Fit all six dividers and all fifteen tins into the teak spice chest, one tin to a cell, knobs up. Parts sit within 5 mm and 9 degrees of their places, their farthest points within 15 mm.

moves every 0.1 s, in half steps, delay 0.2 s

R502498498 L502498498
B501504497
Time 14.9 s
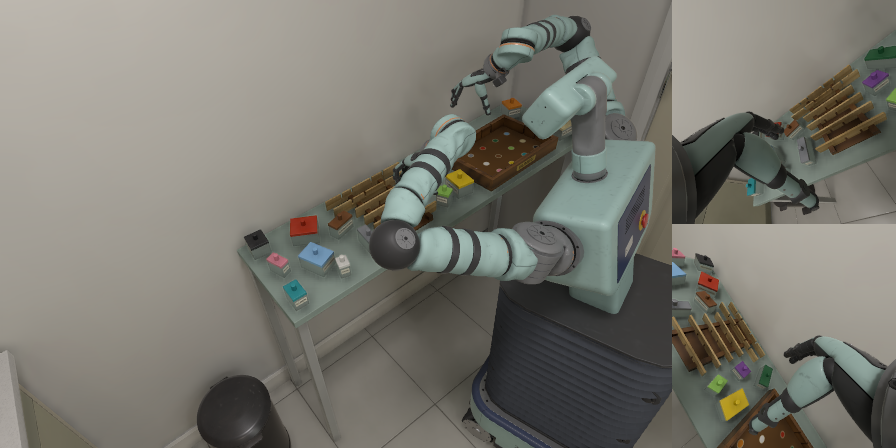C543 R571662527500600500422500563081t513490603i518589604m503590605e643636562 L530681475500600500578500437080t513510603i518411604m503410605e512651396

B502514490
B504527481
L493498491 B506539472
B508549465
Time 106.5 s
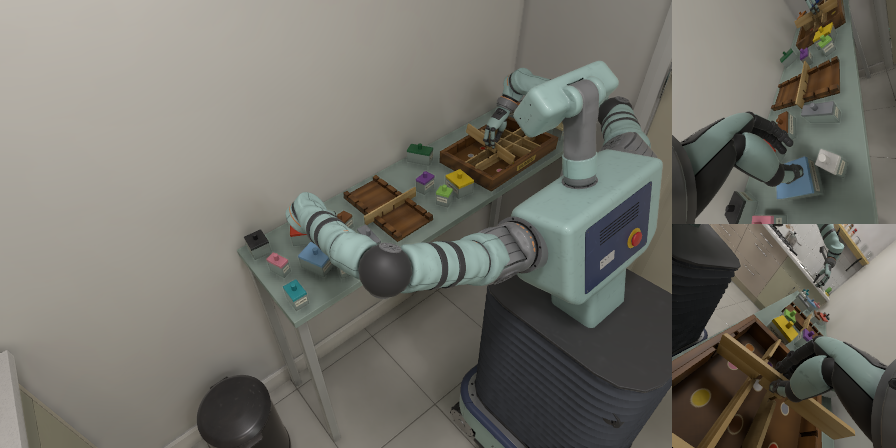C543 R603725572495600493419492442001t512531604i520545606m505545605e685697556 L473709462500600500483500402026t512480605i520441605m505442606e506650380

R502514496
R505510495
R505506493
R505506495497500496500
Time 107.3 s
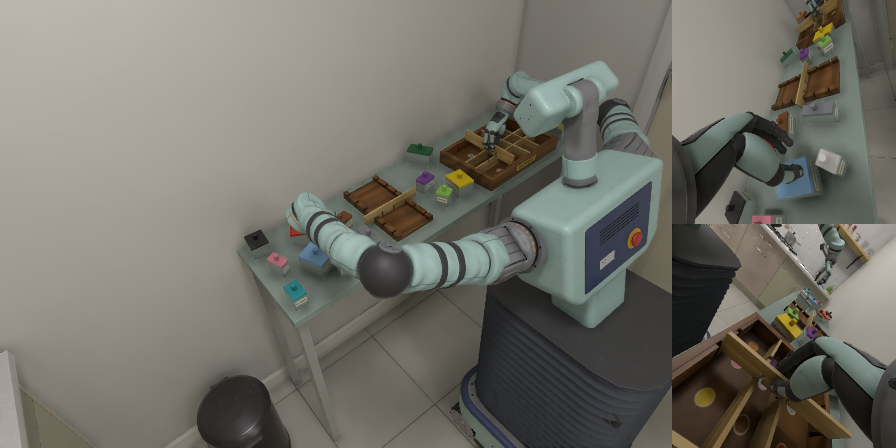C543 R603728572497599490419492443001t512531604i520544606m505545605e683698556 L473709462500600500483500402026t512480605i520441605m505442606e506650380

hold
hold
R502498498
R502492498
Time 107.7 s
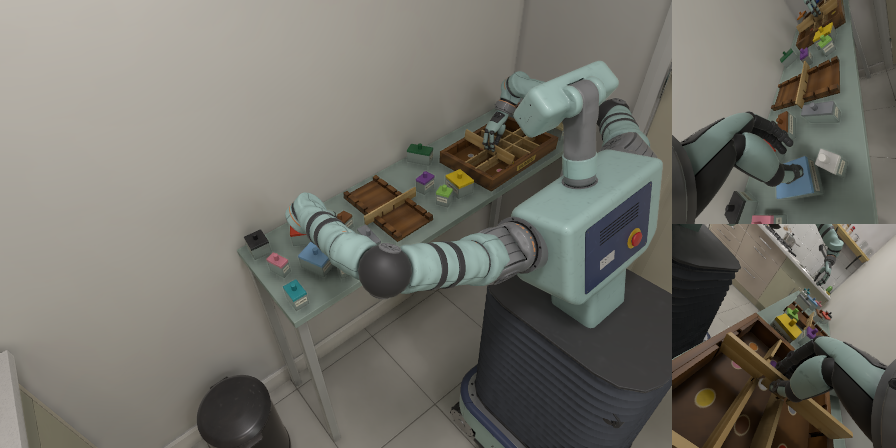C543 R603728572497599489419491443001t512531604i520544606m505545605e683698556 L473709462500600500483500402026t512480605i520441605m505442606e506650380

R502486498t504512496i498494497m500496498
R502480496
R502478496
R502480498
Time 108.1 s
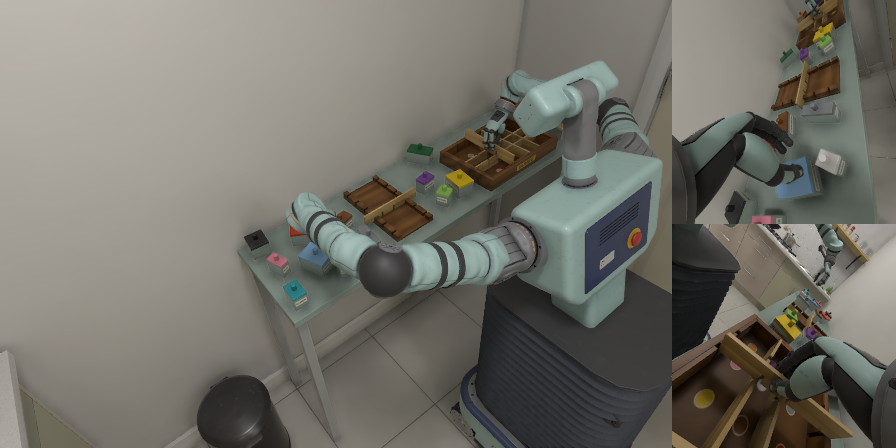C543 R603726572498599489419492443001t513531604i519545605m505545605e683697557 L473709462500600500483500402026t512480605i520441605m505442606e506650380

R502486500
hold
hold
Rt502509497i500496499m500497499
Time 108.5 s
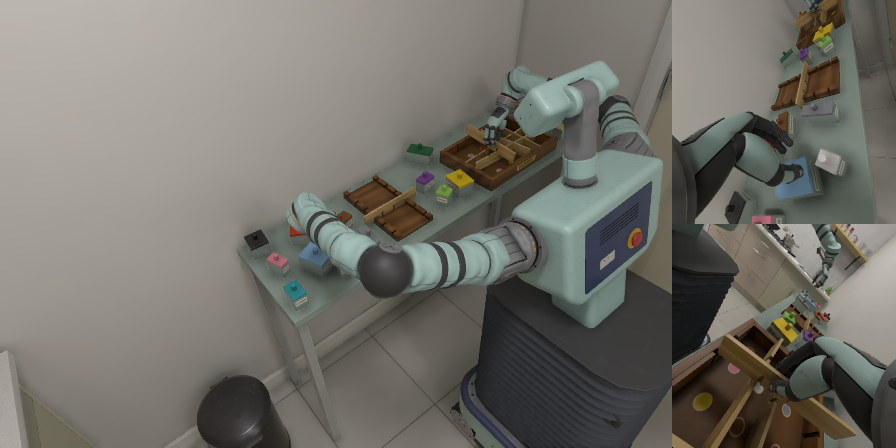C543 R603724572498599489419492443001t513531604i519545605m505545605e683696557 L473709462500600500483500402026t512480605i520441605m505442606e506650380

R500494498t501503499i500498499m500499499
Rt500499500i500501500m500501500
Rt500499500m500501500
R502496498504500501500t500498500i500502500m500502500
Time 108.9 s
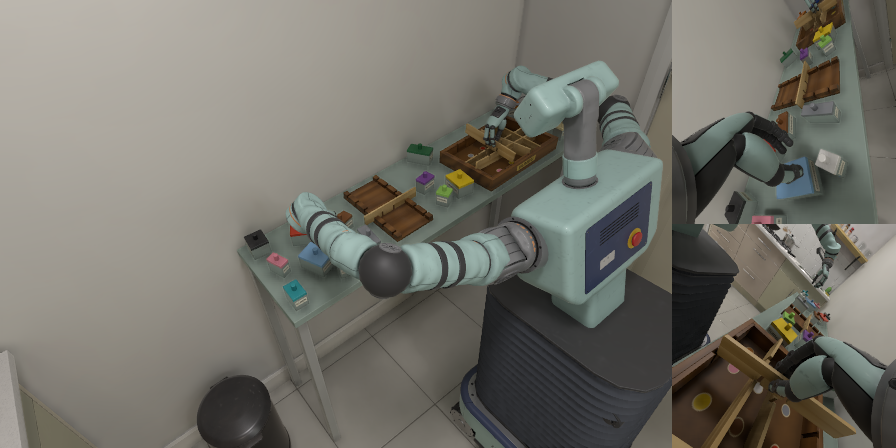C543 R603723572498599489419492443003t513530605i520545605m505546605e683695557 L473709462500600500483500402026t512480605i520441605m505442606e506650380

R502496498510500501500t500498500i500503500m500502500
R500496500512500504500t500495500i500507500m500506500
R500496500510500503500t500496500m500506500
R500498500510500501500
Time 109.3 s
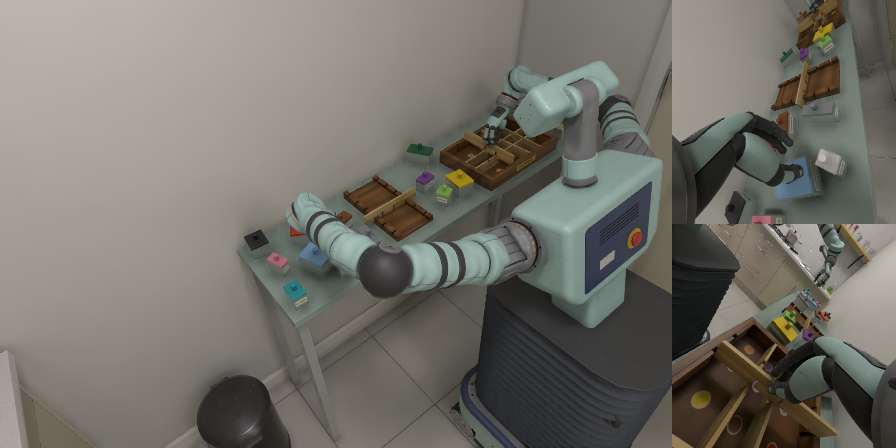C543 R603723572496600495419494442009t513528605i520549605m505549605e684695556 L473709462500600500483500402026t512480605i520441605m505442606e506650380

R500496500512500502500
R500496498512500504500
R502496498512500504500
R502496500510500501500
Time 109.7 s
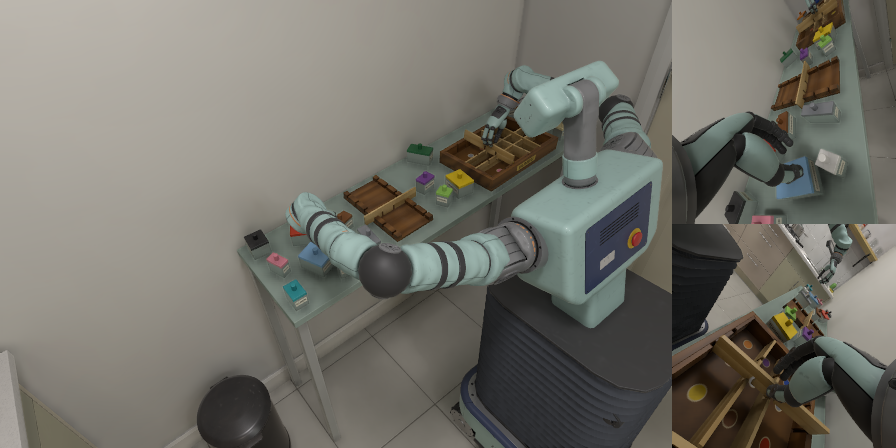C543 R602723573495600503419497442016t513525605i520553605m505553605e685695556 L473709462500600500483500402026t512480605i520441605m505442606e506650380

R500496500508500501500
R500498500506500503500
R502498498
R502498498500500500500
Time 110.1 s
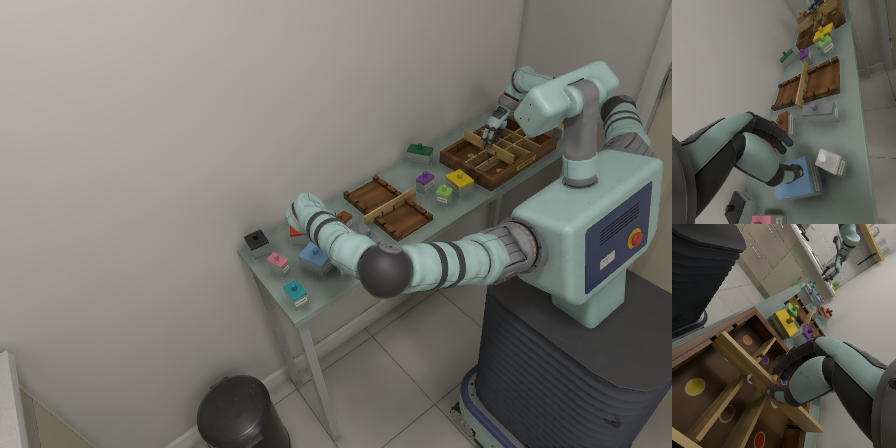C543 R602723573493599509419500442016t513525605i520553605m505553605e687695556 L473709462500600500483500402026t512480605i520441605m505442606e506650380

hold
Rt500504500i500498500m500498500
Rt500506500i500495500m500496500
hold
Rt500505500i500495500m500496500
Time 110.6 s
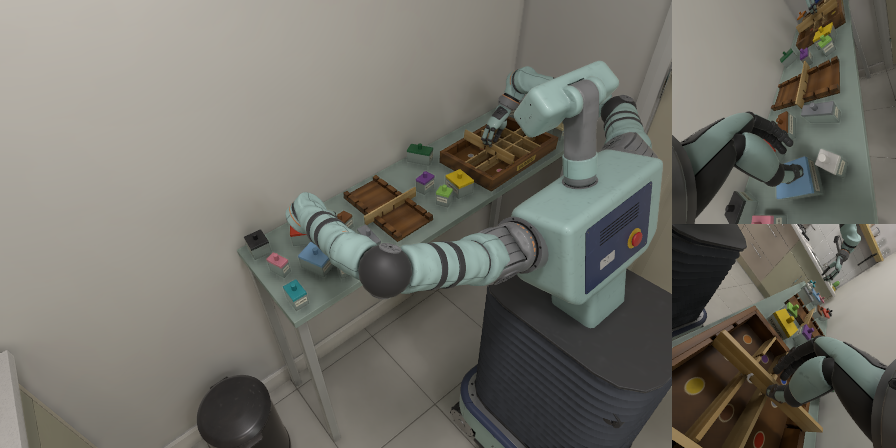C543 R602723573493599509419500442013t513526605i520552605m505552605e687695556 L473709462500600500483500402026t512480605i520441605m505442606e506650380

R502498498500502500500t500505500i500495500m500496500
Rt500505500i500495500m500496500
Rt500505500i500495500m500495500
Rt500501499i500499499m500495500
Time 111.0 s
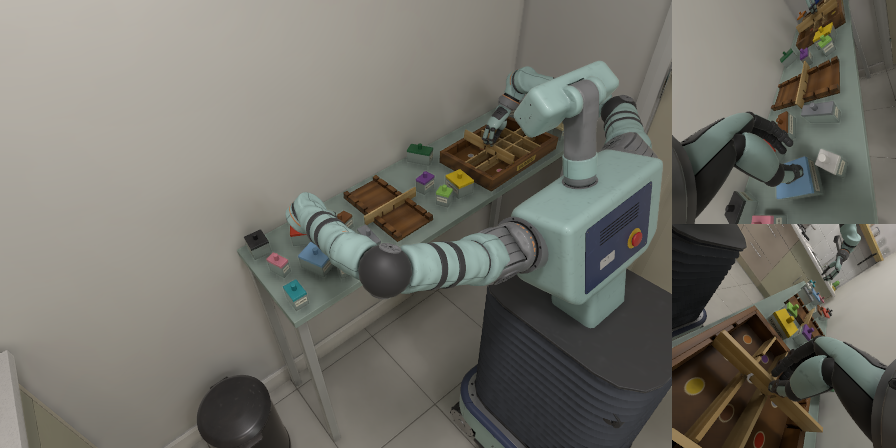C543 R602723573493599509418500442002t513533605i520546606m505547605e687695555 L473709462500600500483500402026t512480605i520441605m505442606e506650380

Rt500504499i500497499m500500499
R502502498498498498500t500508497i499496498m500499499
R502506498496498498500
R502508498496498498500t501509497i499497499m500497499
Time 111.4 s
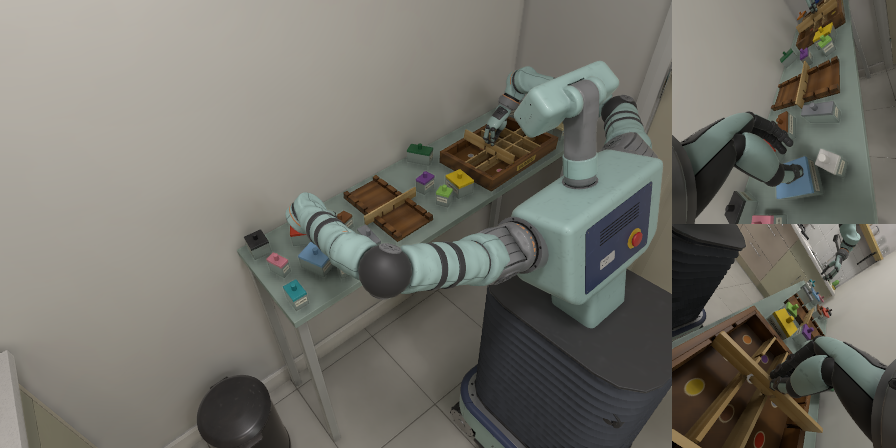C543 R602723573494599509418500442000t513534605i520542605m505544605e686695556 L473709462500600500483500402026t512480605i520441605m505442606e506650380

R500510498496498498500t501509497
R500510498494498497500t502510496i499496498
R502510500494498497500t501508498i500497499
R502506500497498496500
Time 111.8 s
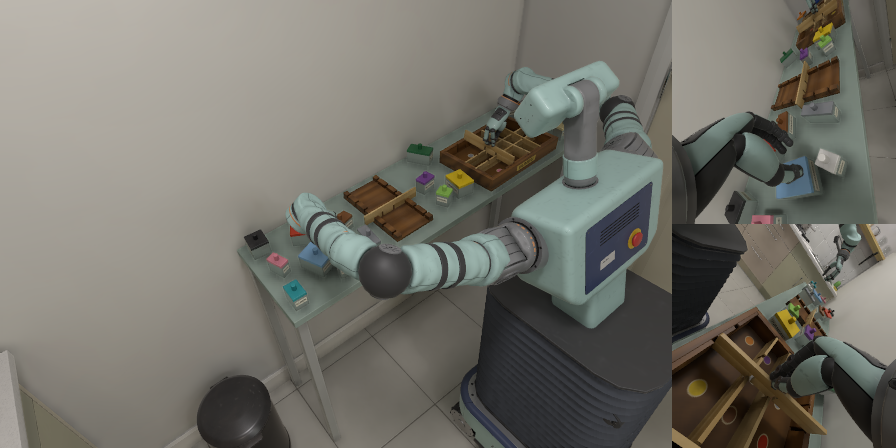C543 R602724573495600506419500441000t512536604i519541605m506544604e685696556 L473709462500600500483500402026t512480605i520441605m505442606e506651380

R500498500497498496500t502507498
R500490500496500498500
R502482500t501506498i499498499
R502484498498500500500
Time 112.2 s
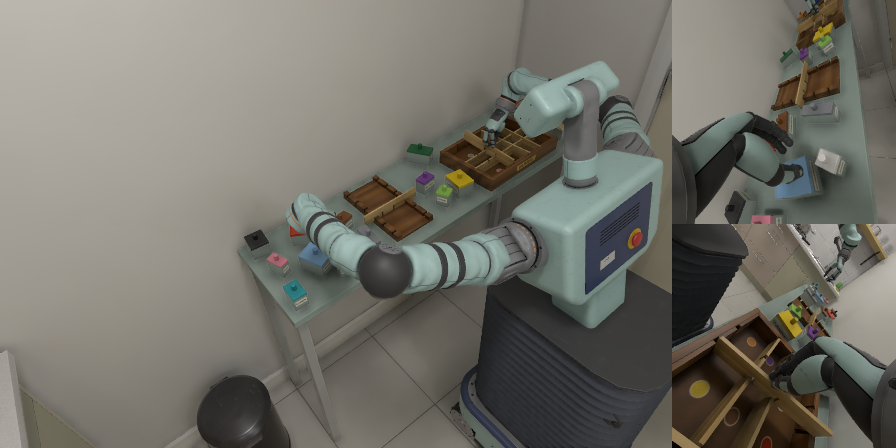C543 R602725573498600502420500440000t512537604i520541605m506544605e683695557 L473709462500600500483500402026t512480605i520441605m505442606e506651380

Rt501508498i499497499
Rt501508497i499497499m499497499
hold
hold
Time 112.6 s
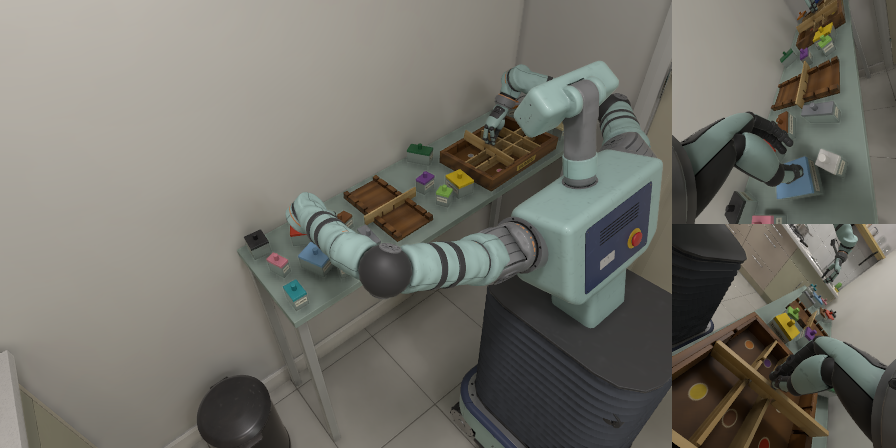C543 R602723573499600501420500440000t512537605i520541605m506544605e683694557 L473709462500600500483500402026t512480605i520441605m505442606e506650380

Rt502509496i498496498m500496498
Rt501506498i499498499m500497499
Rt501503499m500498499
Rt501504499
R502498500504500502500t501501500i500500499m500501500
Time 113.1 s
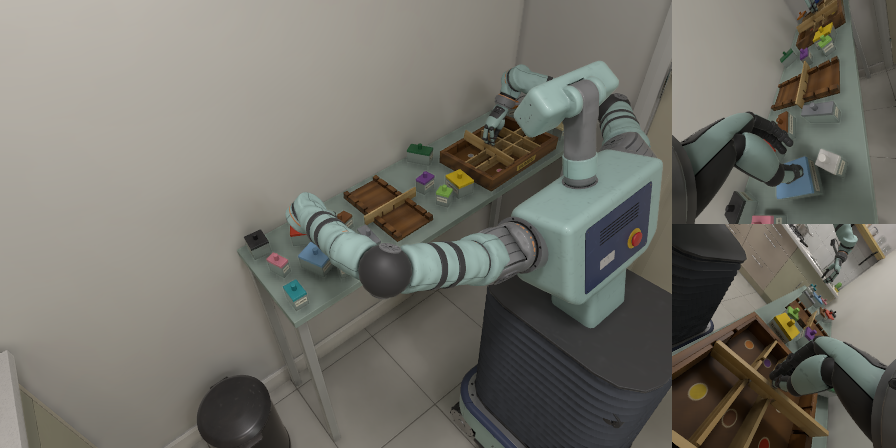C543 R602723573499600501420500440000t512537604i520542605m505544605e683694557 L473709462500600500483500402026t512480605i520441605m505442606e506650380

R502498500506500503500t501494500i501507500m500506500
R502496500507498505500t501488500i501512500m500511500
R502496500507498505500t500487500i501512500m500510500
R502498500507500505500i499508500
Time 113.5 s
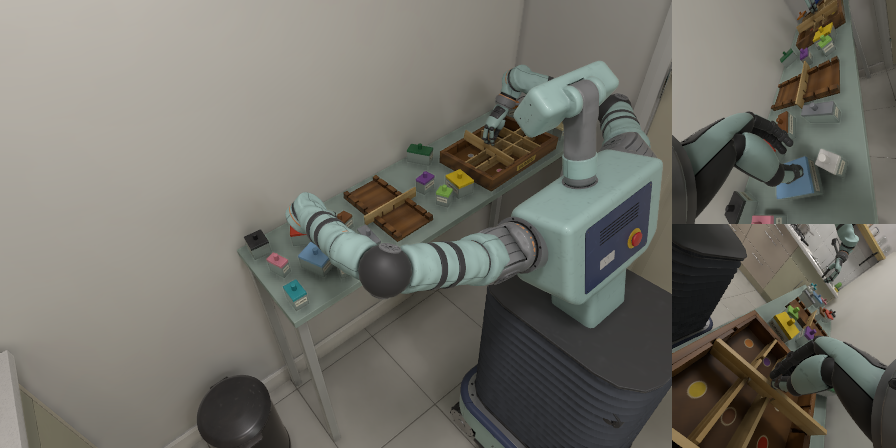C543 R602723573497600504420500440000t513535604i520545605m505547605e684695557 L473709462500600500483500402026t512480605i520441605m505442606e506650380

R500498500507500505500
R500508500505500505500
R502520500502500502500
R502524500
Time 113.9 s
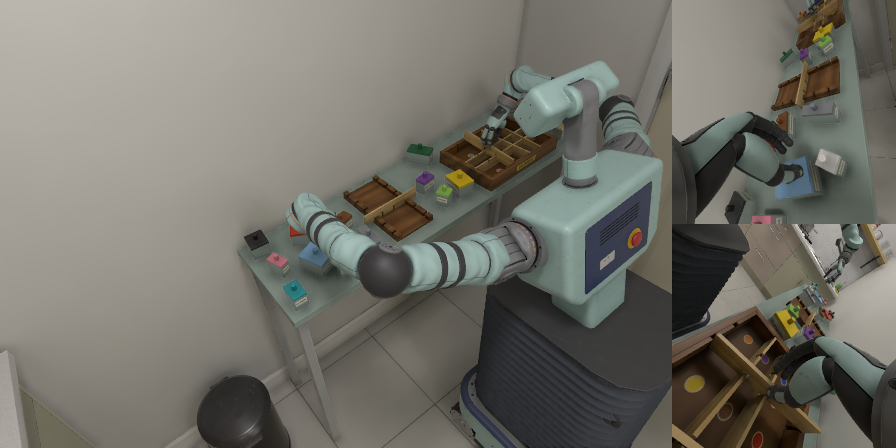C543 R602723574493599510420500440019t512524604i520555605m505555605e686696556 L473709462500600500483500402026t512480605i520441605m505442606e506650380

R502522498
R502514498
hold
hold
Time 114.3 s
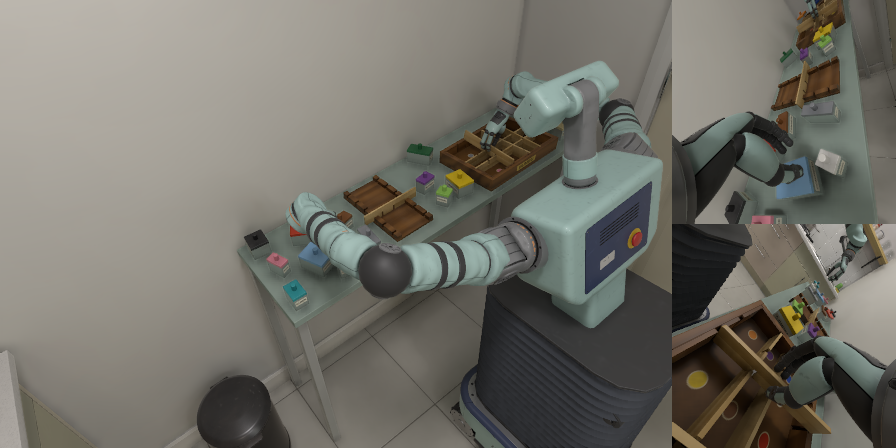C543 R602728574493599510420500440020t512523604i520555605m505555605e686699555 L473709462500600500483500402026t512480605i520441605m505442606e506650380

Rt500502500i500499500m500499500
R500496498t500505500i500496500m500496500
hold
Rt500505500i500496500m500495500
Rt500504500i500495500m500495500
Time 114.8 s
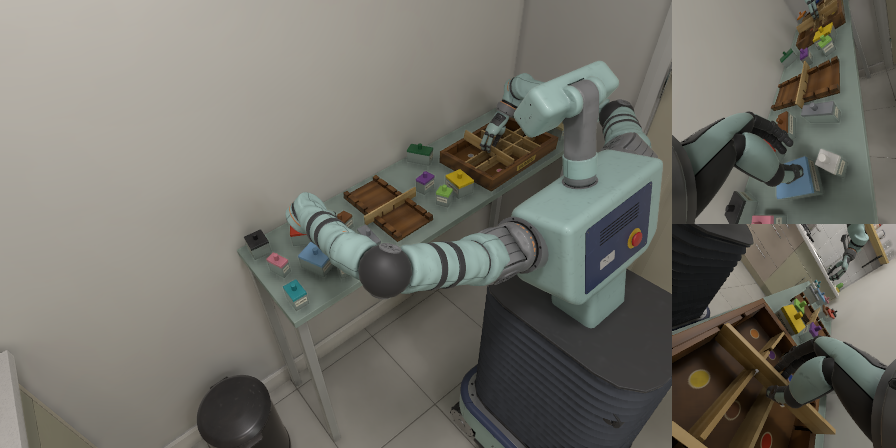C543 R601729574493599510420500440015t513526604i520553605m505553605e686699555 L473709462500600500483500402026t512480605i520441605m505442606e506650380

Rt500504500m500495500
Rt500504500i500495500m500495500
Rt500505500i500495500m500495500
Rt500499500i500495500m500499500
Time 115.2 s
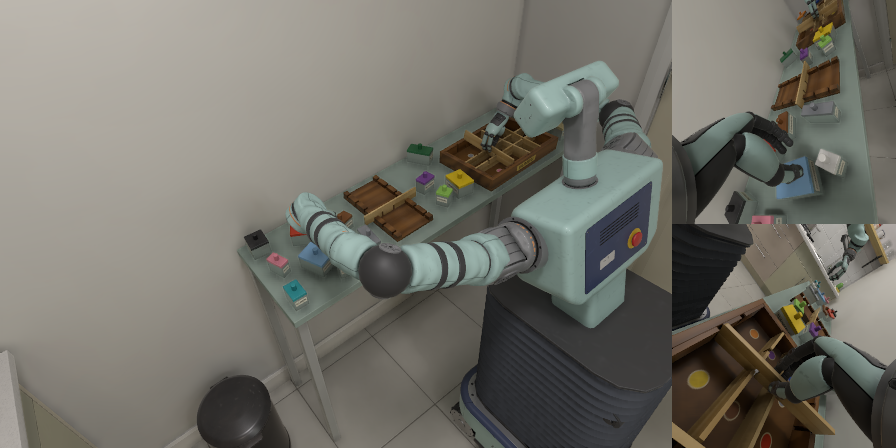C543 R601729574493599510420500440005t513531605i520548605m505547605e686699555 L473709462500600500483500402026t512480605i520441605m505442606e506650380

Rt500503499i500498499m500498499
R502498498t501510496i499497498m500496497
Rt502517493i498495497m499493496
Rt502518493i498493497
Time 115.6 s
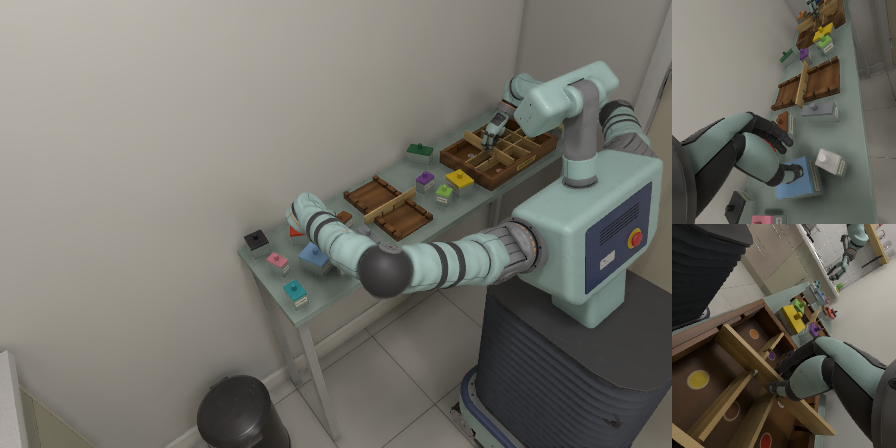C543 R601729574493599510420500440003t513531605i520545606m505546605e686699555 L473709462500600500483500402026t512480605i520441605m505442606e506650380

Rt502516494m499493497
hold
R502496496m500492496
hold
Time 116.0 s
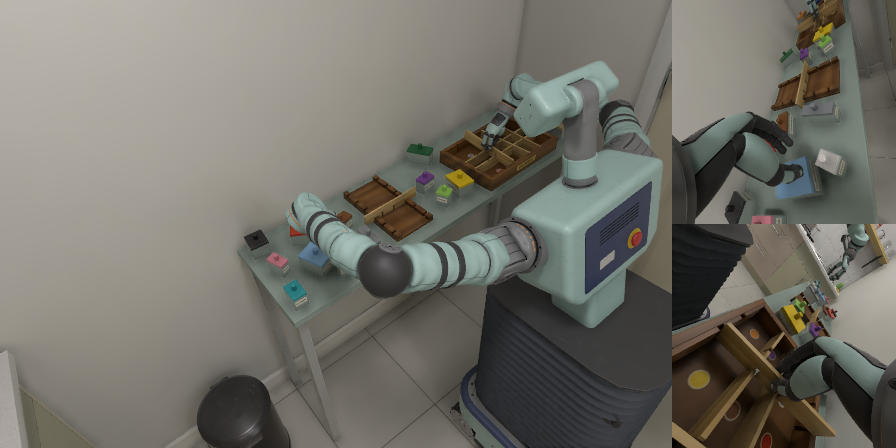C543 R602729574493599510420500439000t513533604i520546605m505546605e686699555 L473709462500600500483500402026t512480605i520441605m505442606e506650380

hold
R502494498498500500500
hold
R502492498496498498500
R502492498
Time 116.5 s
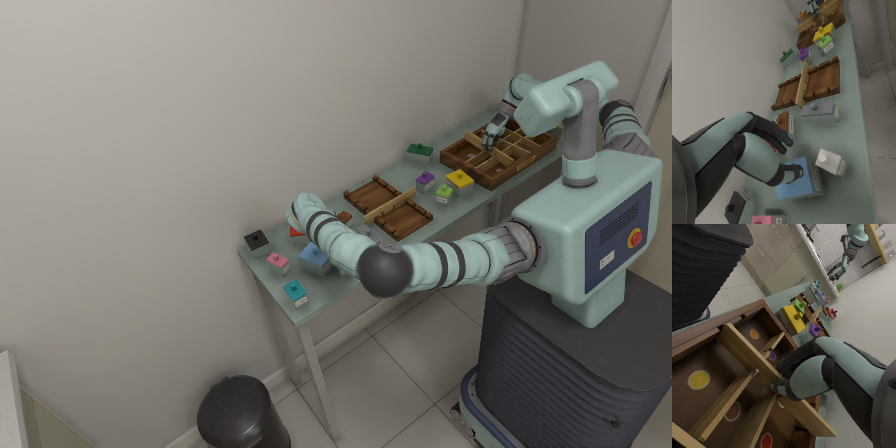C543 R601728574493599509420500440000t513533604i520546605m505545605e686699555 L473709462500600500483500402026t512480605i520441605m505442606e506650380

R500492498498500500500
R500492498496500499500
R502492500
R502494500498500500500
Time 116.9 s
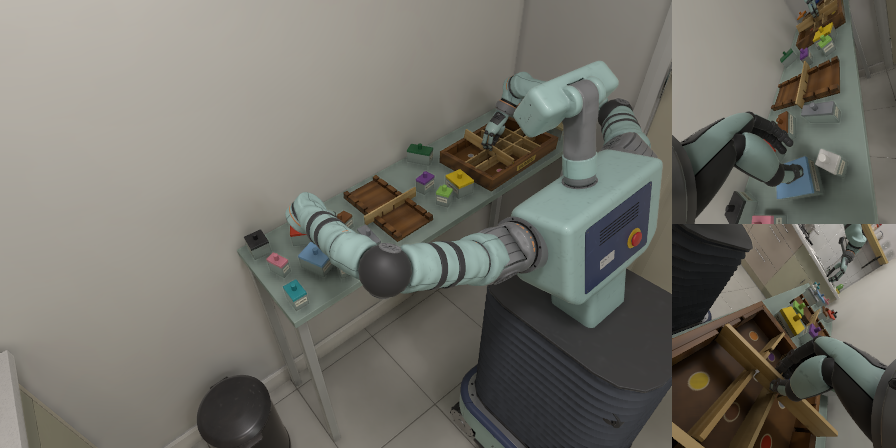C543 R601728574494600507421499439000t513533604i520546605m505545605e685698556 L473709462500600500483500402026t512480605i520441605m505442606e506650380

R502494500498498498500
R502492500496498498500
R500494498498500500500
hold
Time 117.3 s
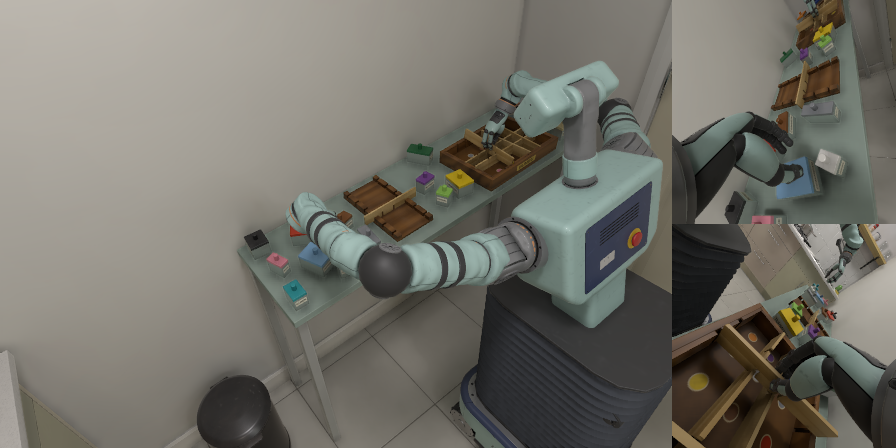C543 R602727574495600504421499438000t513533604i520546605m505545605e683697556 L473709462500600500483500402026t512480605i520441605m505442606e506650380

R502496498
hold
hold
hold
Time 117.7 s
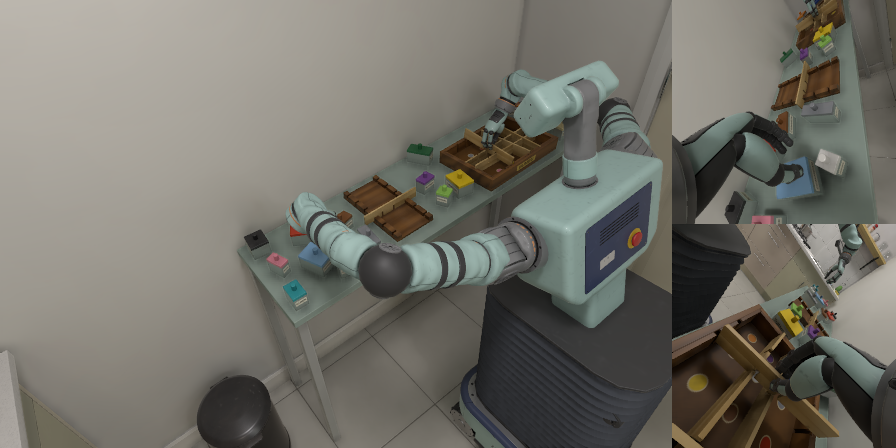C543 R601727574495600504421498438000t513533604i520546605m505545605e684697556 L473709462500600500483500402026t512480605i520441605m505442606e506650380

R502496496498500500500
R504496497
R504496499498500500500
hold
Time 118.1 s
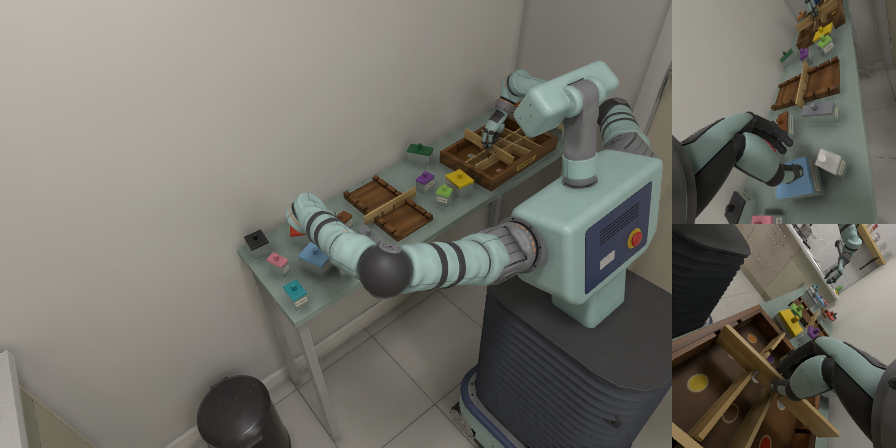C543 R602727574495600503421498438000t513533604i520546605m505545605e684697556 L473709462500600500483500402026t512480605i520441605m505442606e506650380

R502498496498500500500
hold
R504498497498500498500
hold
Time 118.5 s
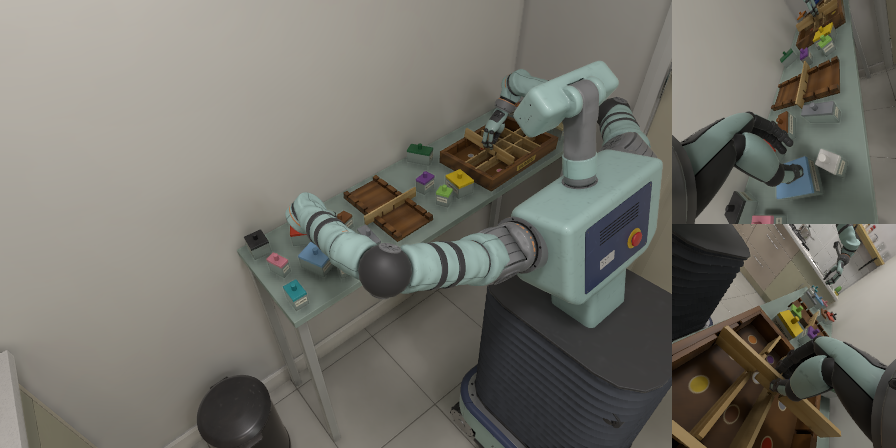C543 R602727574495600502421497438000t512533604i520546605m505545605e684697556 L473709462500600500483500402026t512480605i520441605m505442606e506650380

R504496497498500500500
R505496495496500499500
hold
R502498498
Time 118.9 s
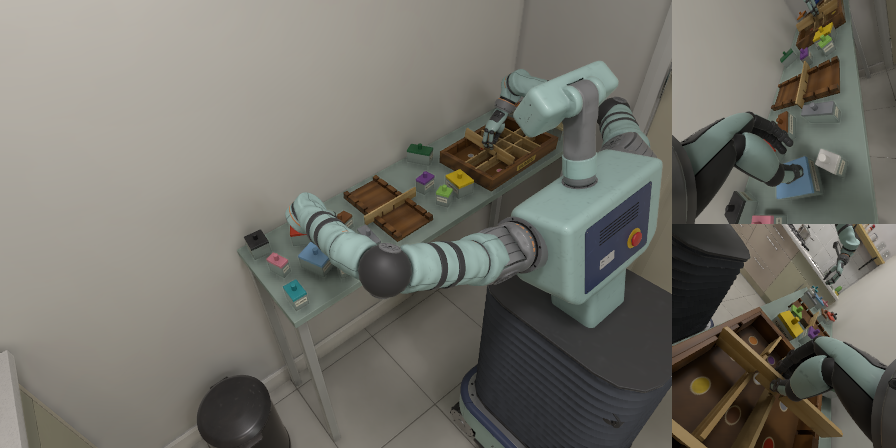C543 R602726573496600500421497438000t512533604i520546605m505545605e684697556 L473709462500600500483500402026t512480605i520441605m505442606e506650380

R502500498498500498500
R502500498496500498500
hold
R500500500494500497500
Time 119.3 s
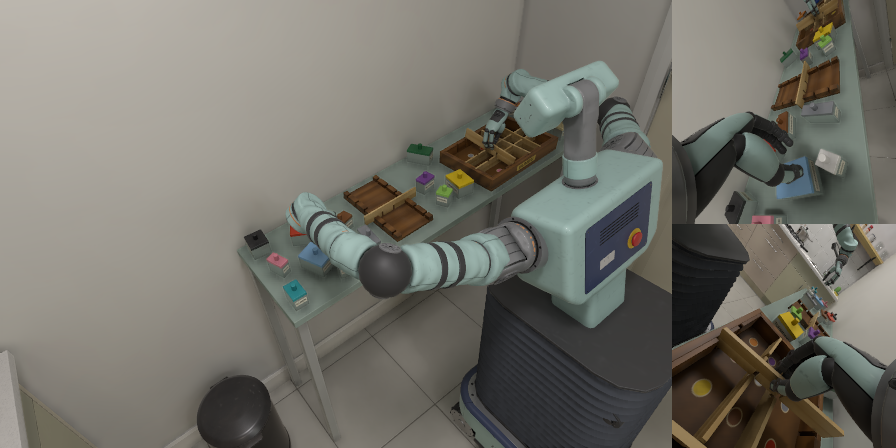C543 R602727573497600498421497438000t512533604i520546605m505545605e683697557 L473709462500600500483500402026t512480605i520441605m505442606e506650380

R500502502493500495500
hold
hold
hold
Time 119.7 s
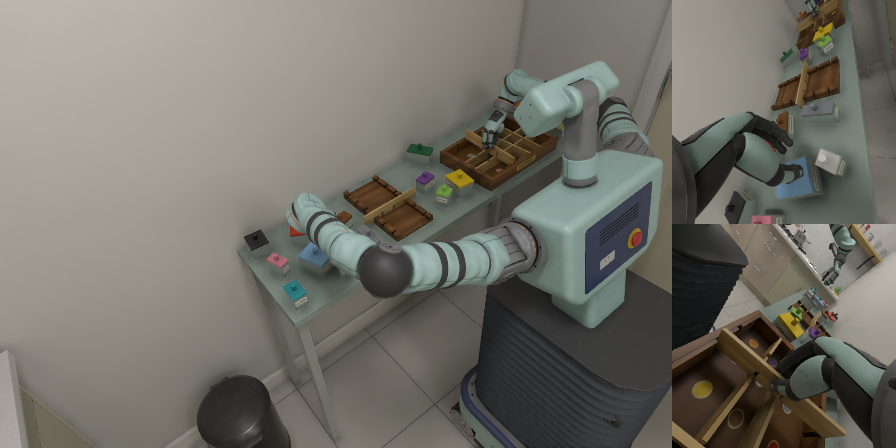C543 R602727573500600495421497438000t513533604i520546605m505545605e681697557 L473709462500600500483500402026t512480605i520441605m505442606e506650380

R502500498500500498500t502524489i498488495m499489495
Rt504532482i497484492m499485492
R502500496t504532481m499485491
R502500496498500498500i496483491
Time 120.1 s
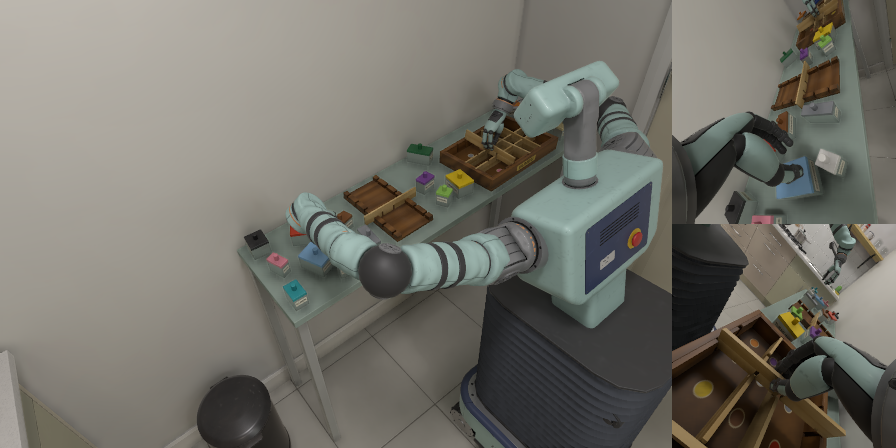C543 R602727573501600495421497438000t512533604i520546605m505545605e681697557 L473709462500600500483500402026t512480605i520441605m505442606e506650380

R502502498496500498500m499484491
R502504500495500495500i498482491
R502504500493500495500
R502504500493500495500i496483492
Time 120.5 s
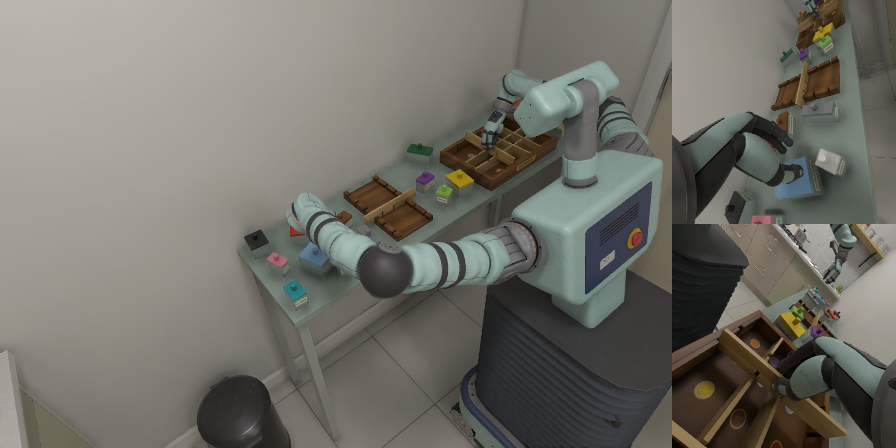C543 R602728573502600493421497438000t512534604i520545605m505545605e680697558 L473709462500600500483500402026t512480605i520441605m505442606e506650380

R502504500495498495500
R500504500497500496500
R500504500498500498500
R502502500
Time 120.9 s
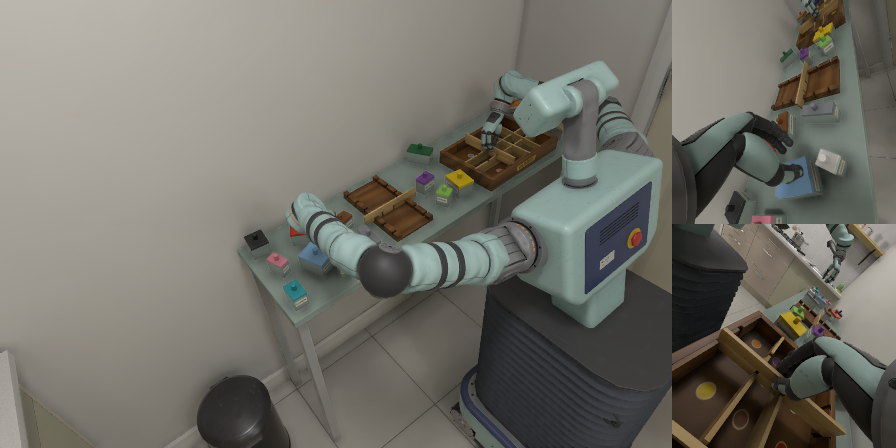C543 R602729573506599488421497438000t513534604i518546605m506545605e677697558 L473709462500600500483500402026t512480605i520441605m505442606e506650380

hold
hold
R504508501496500501500
R504516502494502503500
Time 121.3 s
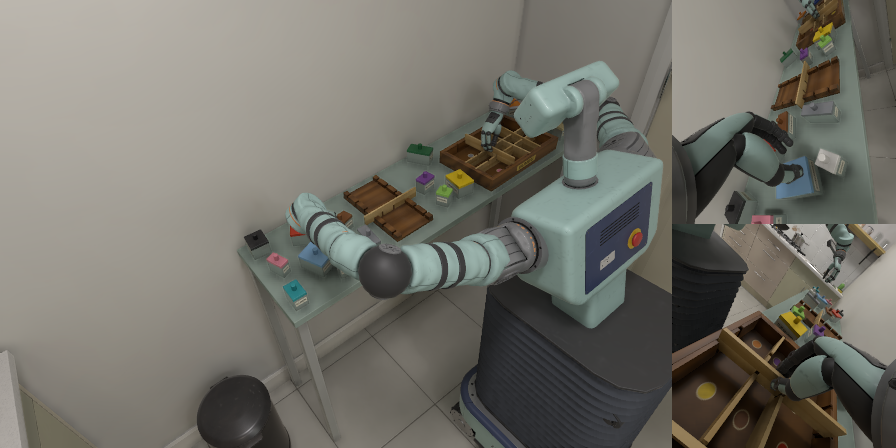C543 R602729573507599488422497438000t513534604i518546605m506545605e677697558 L473709462500600500483500402026t512480605i520441605m505442606e506650380

R504522502496502503500
R502524500496500503500
R504526499
R502524500
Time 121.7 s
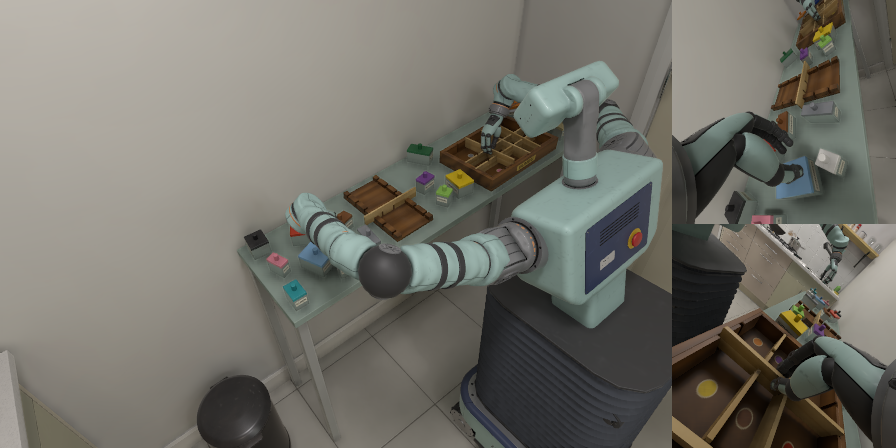C543 R602733574504599483421493439000t513534604i518546605m506545605e677700558 L473709462500600500483500402026t512480605i520441605m505442606e506650380

R502518500
hold
Rt504530483i498482491m497483490
hold
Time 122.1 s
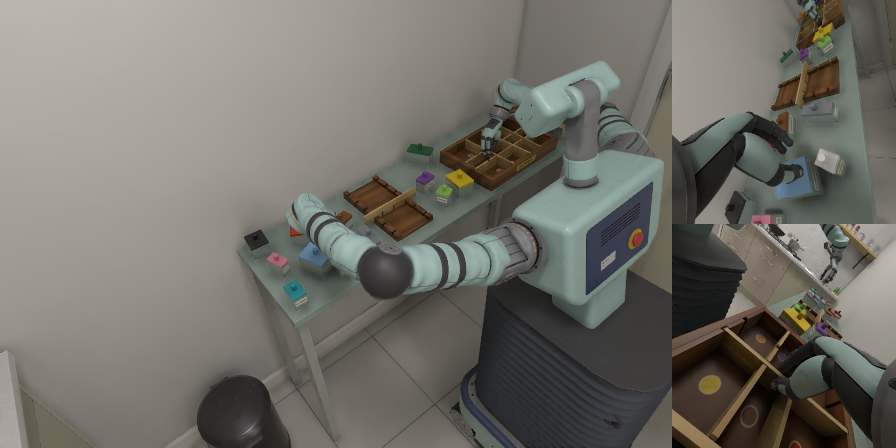C543 R602735574503599483421492439000t513534604i518546605m506545605e677701558 L473709461500600500483500402026t512480605i520441605m505442606e506651380

Rt503525487i499487494m498488493
R502506498t501509497i499495498m499496498
R502502496t499500500i498501500m501500500
R502500496t500499500i498501500m501501500
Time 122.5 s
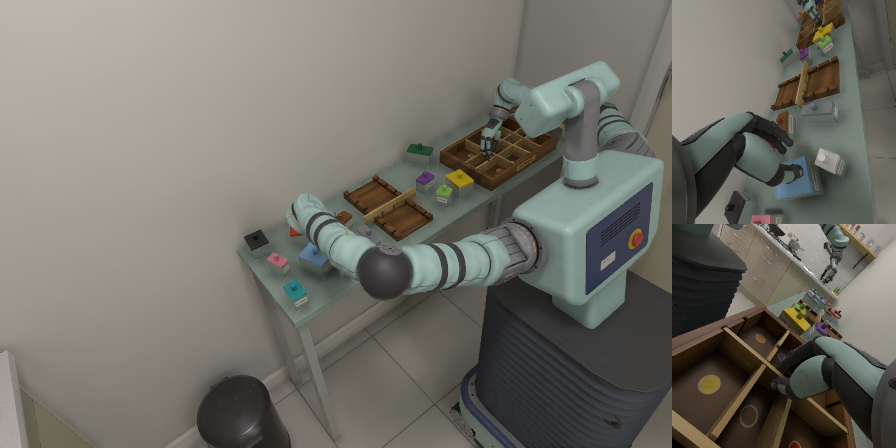C543 R602735574504599483421493439000t513534604i520546605m505546605e677701558 L473709462500600500483500402026t512480605i520441605m505442606e506651380

R504496497t500499500i499502500m501502500
R504492497t500499500i499502500m501502500
R502488498t500495500i500506500m501506500
R500472498t500488500i500511500m500511500
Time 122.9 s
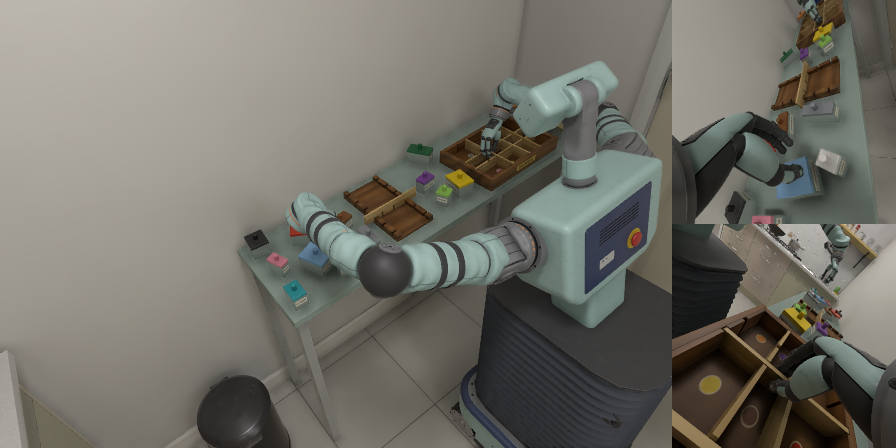C543 R602735573504598483421493439004t513531604i518548606m506548605e678700558 L473709462500600500483500402026t512480605i520441605m505442606e506650380

R497456496500504502500i501509500
R478446485502514500500t500493500
R455446472502524500500i501502500m499502500
R440460462504532501500 L502498496
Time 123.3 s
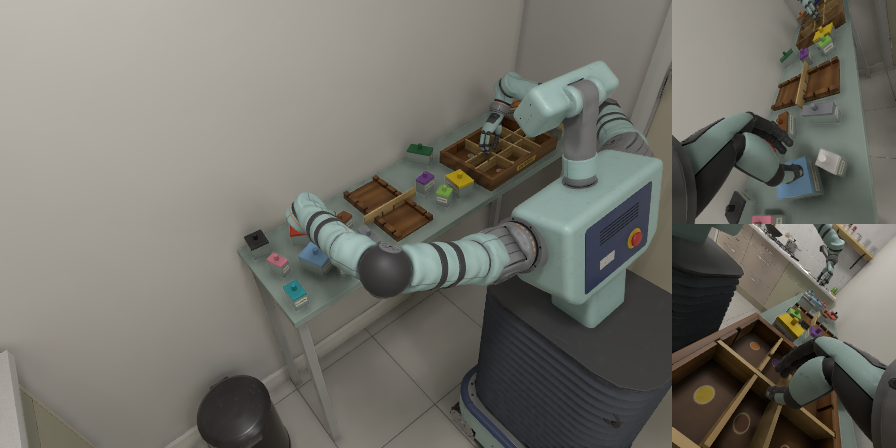C543 R600727572503599483418493443025t513521604i519558606m506558605e678697558 L473709462500600500483500402026t512480605i520441605m505442606e506650380

R433480457504536501500i501500500
R429490457504538501500
R429496457504538501500
R429496455504538502500
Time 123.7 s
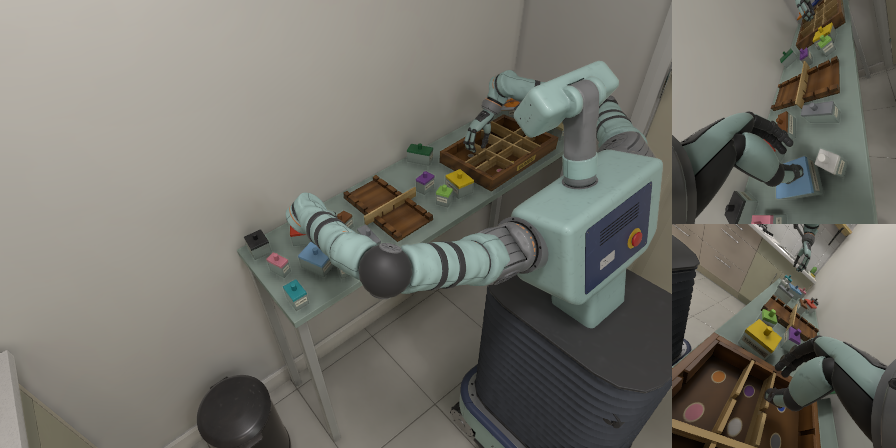C543 R585721563500599486406495466026t513520604i520559606m506559605e674695559 L473709462500600500483500402026t512480605i520441605m505442606e506650380

R429496455504538502500
R429496457504538501500
R429498457504538499500
R427498454504538499500
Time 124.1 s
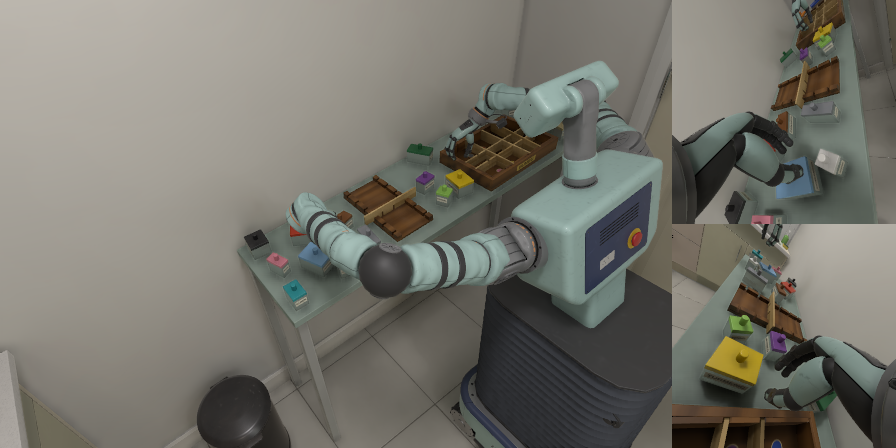C543 R569721554496599490400496494026t513520604i520559606m506559605e665694561 L473709462500600500483500402026t512480605i520441605m505442606e506650380

R427496454504538501500
R429496455504538499500e412496495
R429498457504538499500
R429498457504538499500
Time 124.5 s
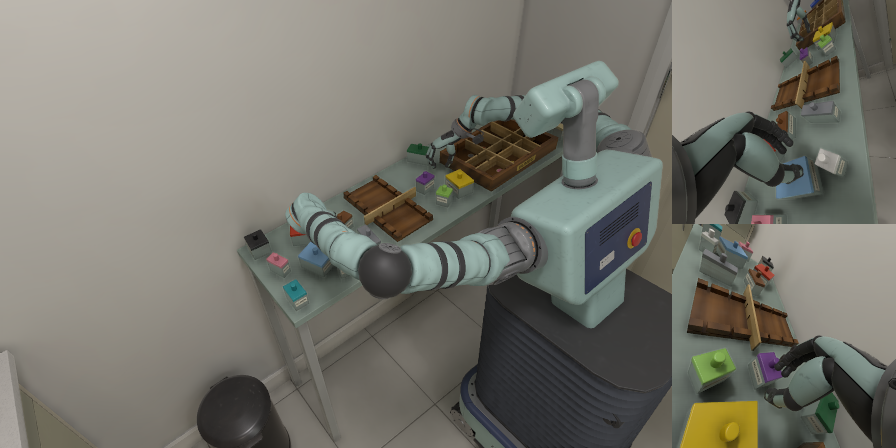C543 R552721544496600494403498523026t513520604i520559606m506559605e647691561 L473709462500600500483500402026t512480605i520441605m505442606e507650380

R429496457504538499500
R429496457504538499500
R429496457502538498500
R431498457502538496500
